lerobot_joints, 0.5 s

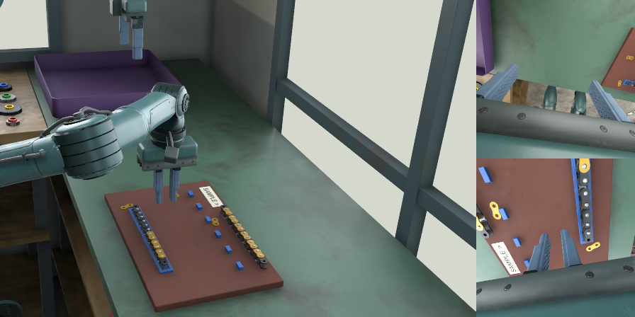R joints 116 35 -112 93 -69 84 -38, 485 -164 63, -1 0 -100, -100 -1 1, 19. L joints 140 23 -127 64 -45 100 -150, 508 202 266, 0 0 -100, 0 -100 0, 110. Torso joints 265. Base. Camera 127 -1281 727, 38 82 -44, 92 -39 7
{"right_j1.pos": 116.2, "right_j2.pos": 34.7, "right_j3.pos": -112.0, "right_j4.pos": 93.0, "right_j5.pos": -68.6, "right_j6.pos": 83.6, "right_j7.pos": -37.7, "right_grip.pos": 17, "left_j1.pos": 140.2, "left_j2.pos": 22.8, "left_j3.pos": -127.0, "left_j4.pos": 63.7, "left_j5.pos": -44.7, "left_j6.pos": 100.4, "left_j7.pos": -150.2, "left_grip.pos": 100, "t1.pos": 264.9, "forward.pos": 0.0, "left.pos": 0.0, "turn_left.pos": 0.0}

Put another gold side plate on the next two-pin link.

{"right_j1.pos": 110.9, "right_j2.pos": 18.1, "right_j3.pos": -110.2, "right_j4.pos": 74.6, "right_j5.pos": -67.4, "right_j6.pos": 83.2, "right_j7.pos": -39.7, "right_grip.pos": 17, "left_j1.pos": 140.2, "left_j2.pos": 22.8, "left_j3.pos": -127.0, "left_j4.pos": 63.7, "left_j5.pos": -44.7, "left_j6.pos": 100.4, "left_j7.pos": -150.3, "left_grip.pos": 100, "t1.pos": 264.7, "forward.pos": -0.1, "left.pos": -0.1, "turn_left.pos": 0.0}
